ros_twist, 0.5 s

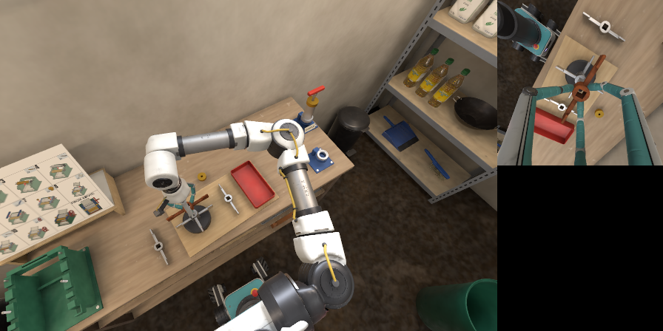R 468 35 189, -1 0 -100, 99 10 -1, 29, tips 0 -20 198, 20 12 199, -17 11 199. Camera 133 -36 1001, 41 -22 -88, -48 -88 0

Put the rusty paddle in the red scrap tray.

twist: {linear: {x: 0.011, y: -0.117, z: 0.144}, angular: {x: 0.00, y: -0.01, z: -0.65}}
gripper: {position: 0.015}
thumb: {thumb_x: 0.000, thumb_y: 0.000, thumb_z: 0.000}
index: {index_x: 0.000, index_y: 0.000, index_z: 0.000}
middle: {middle_x: 0.000, middle_y: 0.000, middle_z: 0.000}
